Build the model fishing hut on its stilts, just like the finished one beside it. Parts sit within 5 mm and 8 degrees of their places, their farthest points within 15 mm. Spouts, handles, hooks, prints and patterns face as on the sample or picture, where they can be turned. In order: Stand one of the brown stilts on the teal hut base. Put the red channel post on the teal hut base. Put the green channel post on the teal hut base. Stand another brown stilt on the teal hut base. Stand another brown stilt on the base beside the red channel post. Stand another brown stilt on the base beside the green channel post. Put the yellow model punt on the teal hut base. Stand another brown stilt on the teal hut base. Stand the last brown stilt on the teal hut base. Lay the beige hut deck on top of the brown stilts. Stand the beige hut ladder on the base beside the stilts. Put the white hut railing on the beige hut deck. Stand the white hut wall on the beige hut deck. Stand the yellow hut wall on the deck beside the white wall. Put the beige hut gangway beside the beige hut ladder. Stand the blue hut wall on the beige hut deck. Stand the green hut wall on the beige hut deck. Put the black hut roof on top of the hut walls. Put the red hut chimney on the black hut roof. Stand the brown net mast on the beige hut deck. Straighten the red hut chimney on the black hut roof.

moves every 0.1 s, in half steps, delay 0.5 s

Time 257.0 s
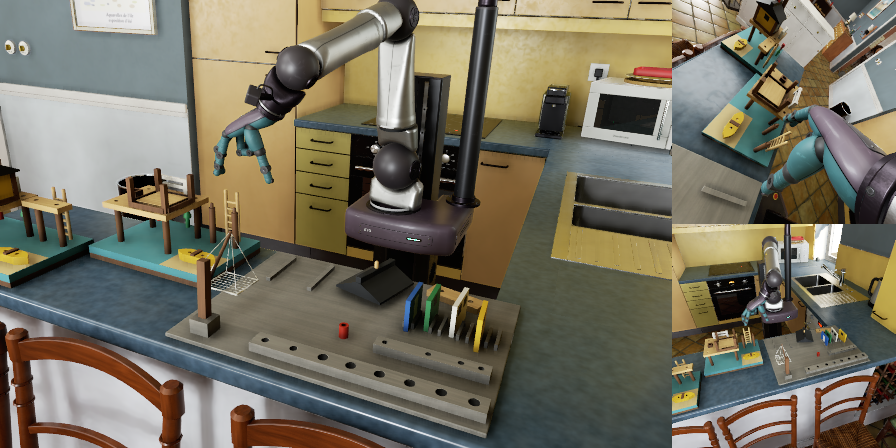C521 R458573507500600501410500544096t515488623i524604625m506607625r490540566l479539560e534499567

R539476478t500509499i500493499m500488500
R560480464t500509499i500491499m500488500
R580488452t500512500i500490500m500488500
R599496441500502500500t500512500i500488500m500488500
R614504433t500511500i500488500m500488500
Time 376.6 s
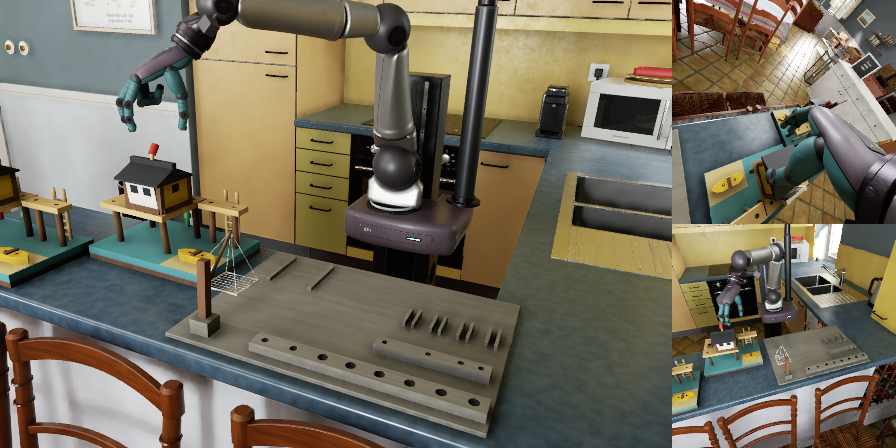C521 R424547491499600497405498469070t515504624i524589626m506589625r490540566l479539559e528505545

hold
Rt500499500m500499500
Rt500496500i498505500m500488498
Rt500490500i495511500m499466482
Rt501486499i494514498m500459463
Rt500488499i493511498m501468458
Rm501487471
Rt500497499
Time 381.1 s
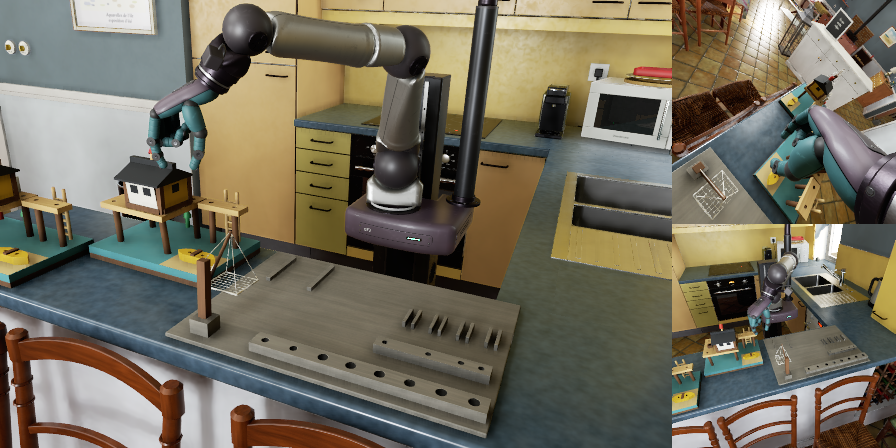C521 R441560461499600496401499513020t515522624i515571626m506543574r490540566l479539559e536518521

R517546473498514499500t500505499i500494499m500500499r500500499l500500499
R509530486t500501500i500501500m500500501r500501500l501500500
R504518495r500501500l501500500
Rr500500501l500500501
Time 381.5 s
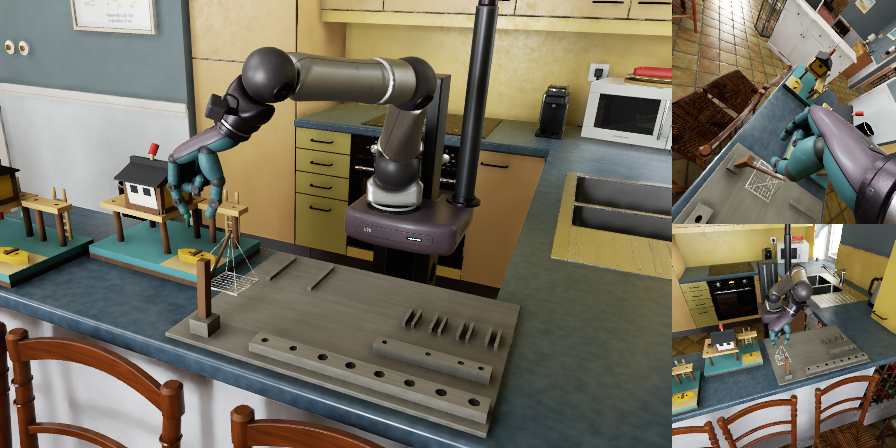C521 R451573446497600495406499535016t515524624i515567625m506543573r490540566l479539559e537530509

R500504503
hold
hold
hold
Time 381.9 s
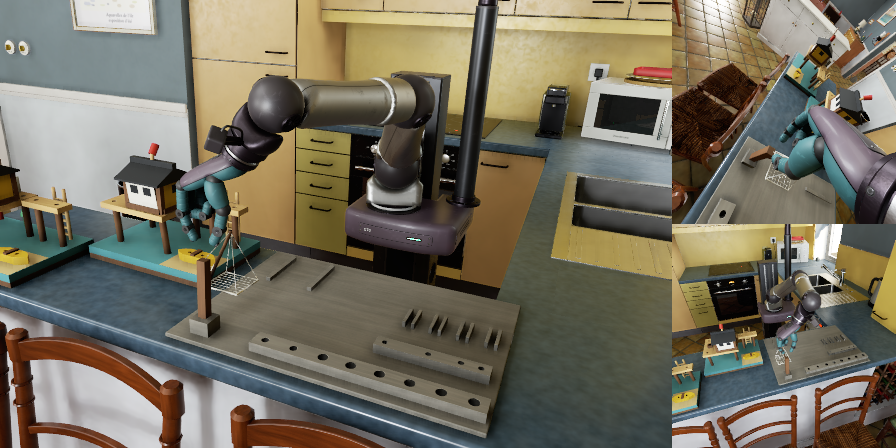C521 R453579442497600495409500540013t515526624i515565625m506543573r490540566l479539559e536535505

hold
hold
R497498503
R496498505
hold
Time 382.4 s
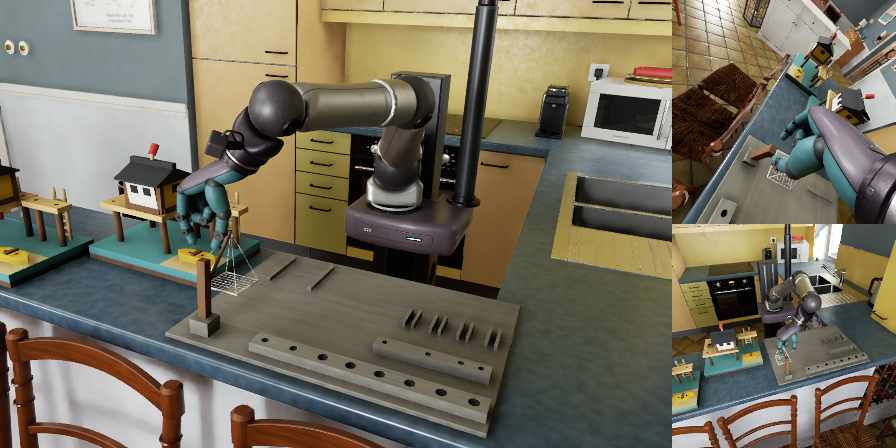C521 R453580441498600495408500540016t515525624i515568625m506543574r490540566l479539560e536535505

hold
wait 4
R497506503
R497516503498500499500
R496532505
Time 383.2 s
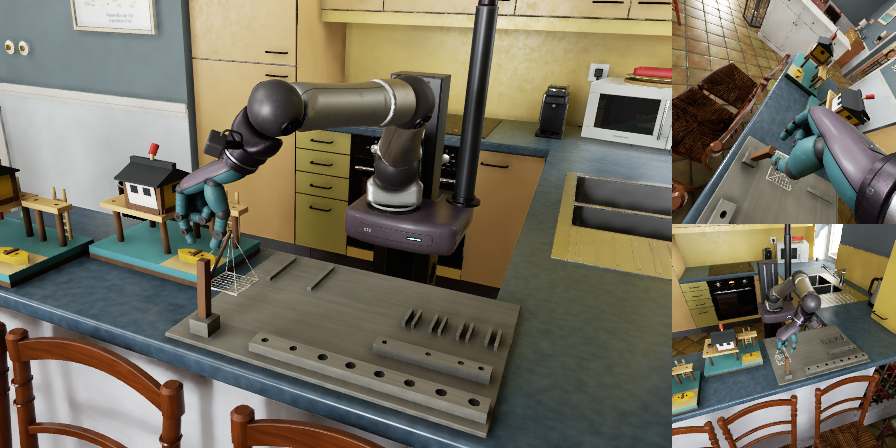C521 R453580442498600495408500540016t515525624i515568625m506543574r490540566l479539560e536535505

R497542503
R499546504
R499542504t500505500i500496500
R499530504
R499518502t500505500i500496500
Rt500504500i500495500
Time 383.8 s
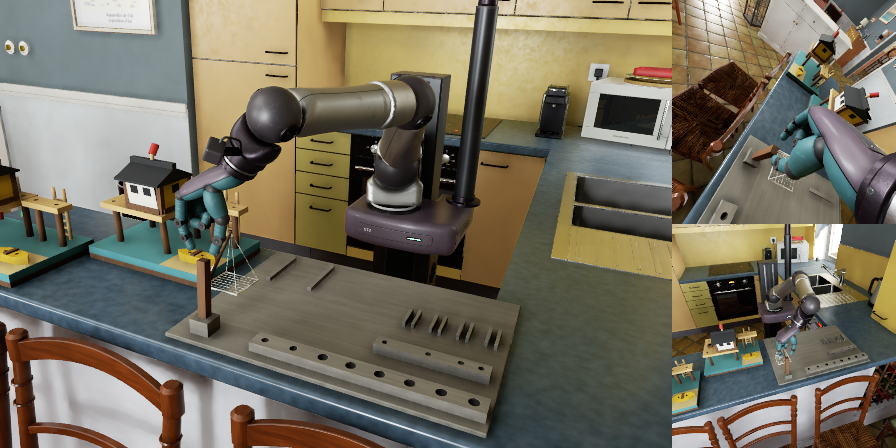C521 R452584442498600494408500540016t515525624i515568625m506543574r490540566l479539560e537536505

Rt500504500
Rt500504500i500495500
Rt500504500i501495500
Rt500502499i500497499
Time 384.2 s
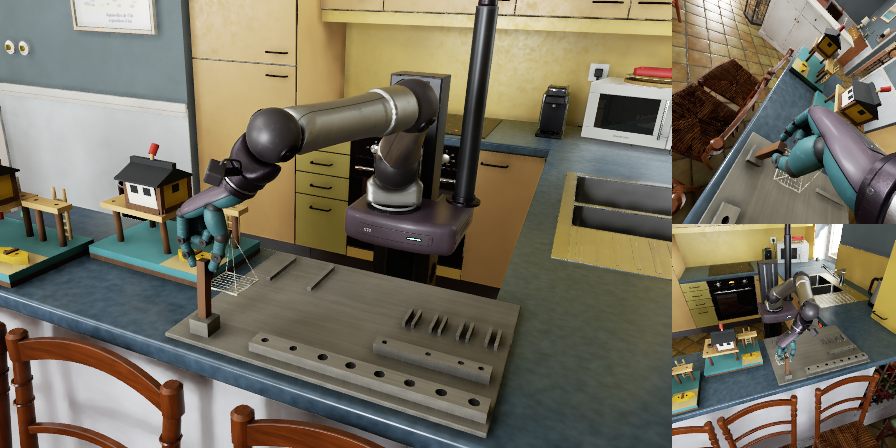C521 R452590442498600494408500540009t515530624i516565625m506543574r490540566l479539560e538537504

Rt500508497i501492497m500500498r500500498l500500498
Rt501515495i502486495m500500497r500500497l501500497
Rt502517494i503484494
Rm500500497r500500497l501501497
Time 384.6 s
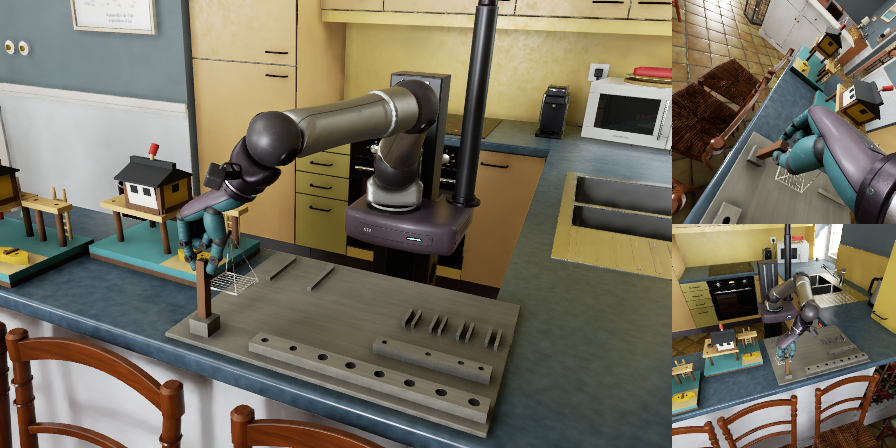C521 R452591442498600494408500540004t515533625i516561626m506543574r490540566l479539560e538537504

Rt502517494m500500497r500500497
Rt501516495m500500497r500500497l500500498
Ri502484494m500500497r500500497l500500498
R500494503
R500484503m500500497r500500497l500501498
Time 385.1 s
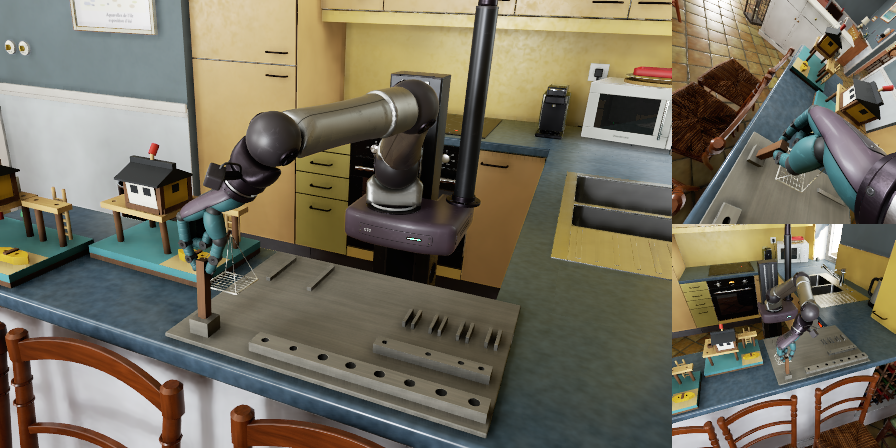C521 R452591442498600494408500540002t515534624i516559625m506543572r490540564l479539557e538537504

R499468504
R499450504m500500497r500501498l500501498
R491432511498496499500
R480416522498488499500
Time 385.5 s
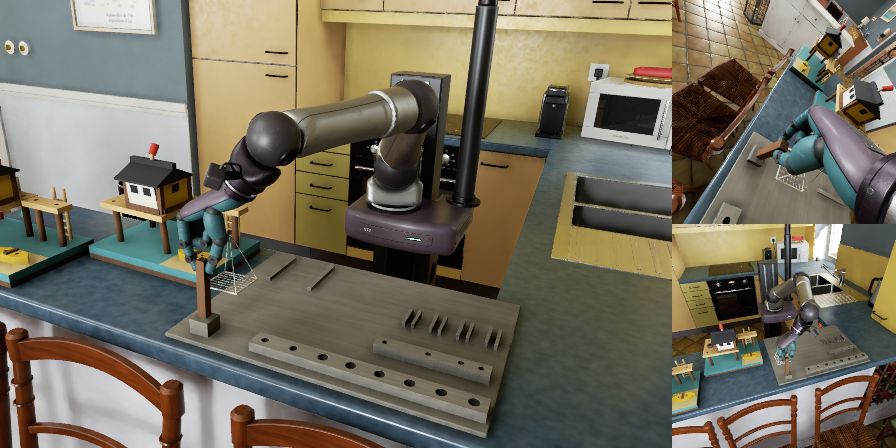C521 R452591442498600494409500540002t515534624i516559625m506544569r490540561l479540555e538537504

R462404541500478500500t502516494m500501498r499501499l500501499
R445398558500466500500
R428398576502456501500
R417400590503448500500r500502499
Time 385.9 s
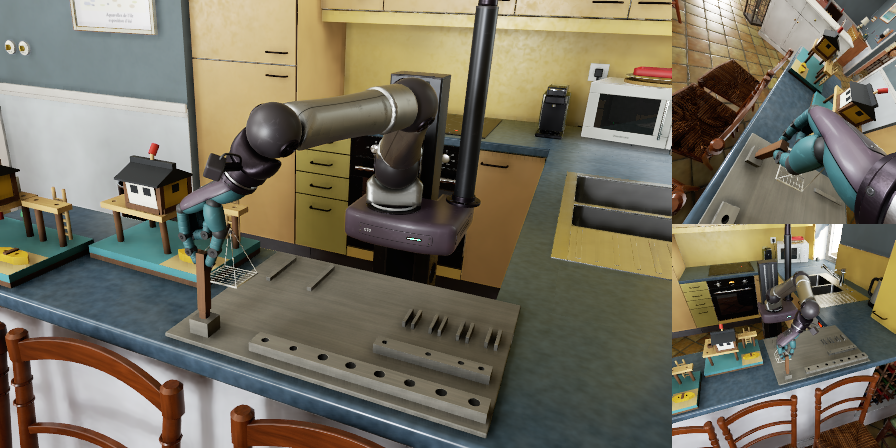C521 R452587442498600494408500540002t515534624i516559625m506544566r491540558l479541553e537536505

R414406600503442500500e464434579
R414412606502440501500
R416420610502438501500
R418426611502438501500
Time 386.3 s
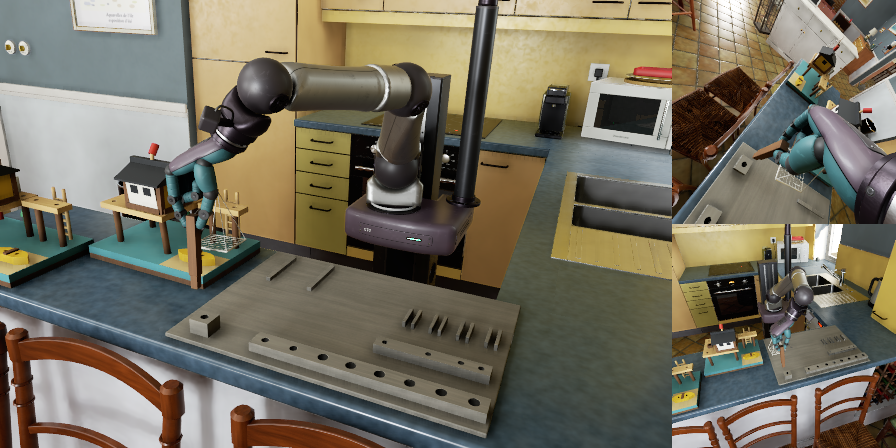C521 R446570448499600494404501527003t515534624i516559625m506545563r490541557l478542551e533525513

R421432613502438501500
R424438616500438503500
R427444618502438504500
R430450621502438504500
